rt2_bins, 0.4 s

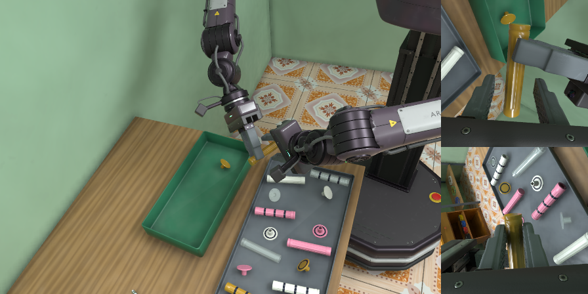R 521 -236 164, 46 64 -62, -22 -60 -77, 19. L 482 -215 163, -24 -72 -65, -21 -62 76, 44. Camera 976 90 863, -47 -45 -76, -55 82 -15

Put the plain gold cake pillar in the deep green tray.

0 131 106 121 116 130 132 255 134 147 145 128 128 128 152
